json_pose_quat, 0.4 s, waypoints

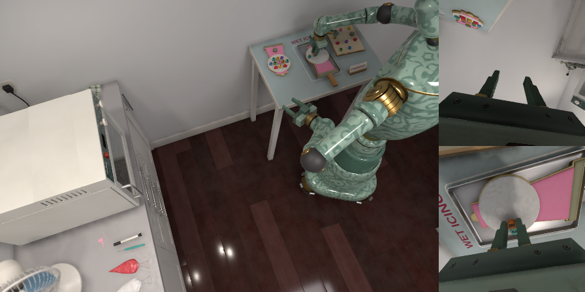R 505 -162 44, 0 0 -100, -87 49 0, 19. L 365 278 171, 97 -13 -19, 13 99 0, 52. Base. Camera 0 1020 1428, 34 -26 -91, -73 -68 -8
{"right": {"position": [0.505, -0.162, 0.044], "rotation": [0.002, -0.503, 0.864, 0.000], "gripper": 0.019}, "left": {"position": [0.365, 0.278, 0.171], "rotation": [0.633, 0.050, 0.771, -0.041], "gripper": 0.052}, "base": [0.000, 0.000, 0.000]}

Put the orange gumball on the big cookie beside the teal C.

{"right": {"position": [0.505, -0.161, 0.036], "rotation": [0.001, -0.496, 0.868, 0.000], "gripper": 0.016}}
